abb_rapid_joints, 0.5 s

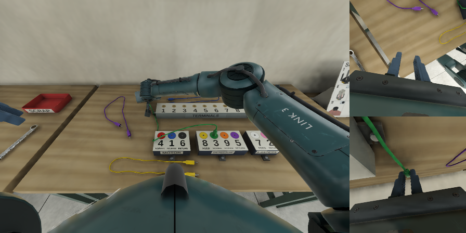R joints 93 -11 -115 59 60 -46 -104, 624 146 37, 67 23 -70, -30 95 3, 14. L joints 146 101 -112 117 105 -105 -18, 324 421 209, 25 -22 -94, -67 -74 0, 30. Torso joints 349. Base. Head 0 46. Camera 110 0 429, 70 0 -72, 0 -100 0
T_ROB_R: MoveAbsJ [93.2,-10.9,-115.5,58.7,60.5,-45.7,-104.3], vmax, fine, tool0;
T_ROB_R: g_MoveTo 13.5;
T_ROB_L: MoveAbsJ [145.9,101.0,-112.1,117.5,104.7,-105.2,-18.1], vmax, fine, tool0;
T_ROB_L: g_MoveTo 29.5;
Set_torso [349.3];
Set_base [0.0,0.0,0.0];
Set_head [0.0,45.7];

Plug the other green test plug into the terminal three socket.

T_ROB_R: MoveAbsJ [96.7,-0.9,-103.9,66.5,75.6,-49.4,-105.5], vmax, fine, tool0;
T_ROB_R: g_MoveTo 0.4;
Set_base [0.0,-0.1,0.0];
Set_head [0.1,45.7];
